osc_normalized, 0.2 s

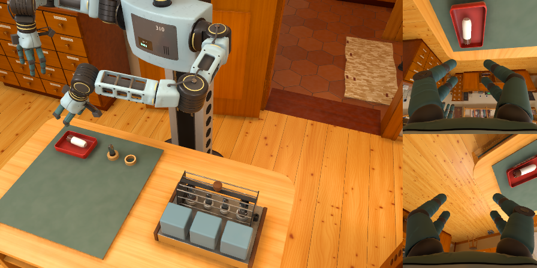R 419 -331 242, 20 -7 -98, 34 94 0, 80, tips 19 -48 131, 19 48 131, -19 48 131, -19 -48 131. L 505 -89 184, 5 -55 -83, 100 8 1, 46, tips 19 31 131, 19 -31 131, -19 -32 131, -19 31 131. Base. Camera 1025 721 976, -60 -35 -72, -50 87 0

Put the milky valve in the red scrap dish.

[0.000, 0.000, 0.000, 0.000, 0.000, 0.000, -0.42, 0.000, 0.000, 0.000, 0.000, 0.000, 0.000, 0.000, 0.000, 0.000, 0.000, 0.000, 0.000, -0.002, 0.003, 0.011, 0.000, 0.000, 0.000, 0.17, 0.000, 0.000, 0.000, 0.000, 0.000, 0.000, 0.000, 0.000, 0.000, 0.000, 0.000, 0.000, 0.000, 0.000, 0.000]
